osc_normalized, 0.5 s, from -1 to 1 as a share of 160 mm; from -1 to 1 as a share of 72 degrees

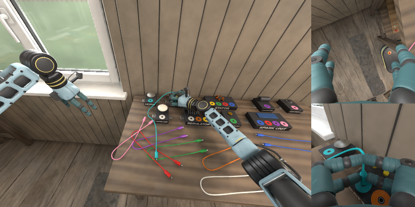R 717 -46 69, 69 69 -22, 70 -71 0, 0, tips 19 -4 107, 19 5 107, -19 11 107, -19 -11 107. L 488 379 162, 16 -6 -98, -35 -94 0, 112, tips 19 66 131, 19 -66 131, -19 -66 131, -19 66 131. Base. Camera 134 9 529, 73 6 -68, 8 -100 0

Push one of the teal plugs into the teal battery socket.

[-0.012, -0.011, -0.052, 0.000, 0.000, 0.000, 1.00, 0.000, 0.000, 0.000, 0.000, 0.000, 0.000, 0.000, 0.000, 0.000, 0.000, 0.000, 0.000, 0.000, 0.000, 0.000, 0.000, 0.000, 0.000, -1.00, 0.000, 0.000, 0.000, 0.000, 0.000, 0.000, 0.000, 0.000, 0.000, 0.000, 0.000, 0.000, 0.000, 0.000, 0.000]
